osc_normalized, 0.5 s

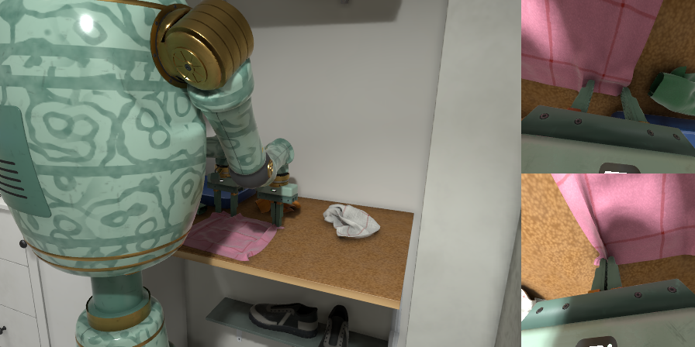R 500 -50 14, 1 0 -100, -14 99 0, 2. L 472 129 17, 0 1 -100, -13 99 1, 48. Base. Camera -384 -652 440, 77 58 -25, 60 -80 1

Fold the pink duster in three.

[0.000, 0.000, 0.000, 0.000, 0.000, 0.000, 0.95, -0.002, -0.012, 0.044, 0.000, 0.000, 0.000, 0.12, 0.000, 0.000, 0.000]
